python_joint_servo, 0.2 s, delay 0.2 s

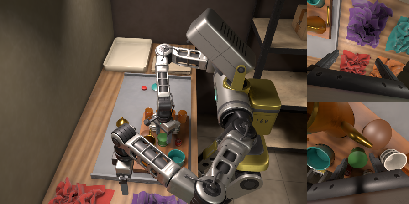R joints 92 16 -108 114 -96 73 54, 320 -12 85, 0 0 -100, 71 -71 0, 67. L joints 108 67 -96 103 -81 98 -144, 420 340 252, 0 0 -100, 0 100 0, 110. Torso joints 373. Base. Camera 274 881 1063, 8 -76 -65, -99 -10 0
right.servo_j([1.603, 0.283, -1.892, 1.993, -1.676, 1.272, 0.937])
right.gripper.move(0.067)
left.servo_j([1.882, 1.177, -1.681, 1.793, -1.415, 1.717, -2.519])
left.gripper.move(0.110)
torso.move(0.373)
base.move(0.000, 0.000, 0.000)

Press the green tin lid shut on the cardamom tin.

right.servo_j([1.616, 0.287, -1.879, 2.001, -1.658, 1.282, 0.935])
right.gripper.move(0.066)
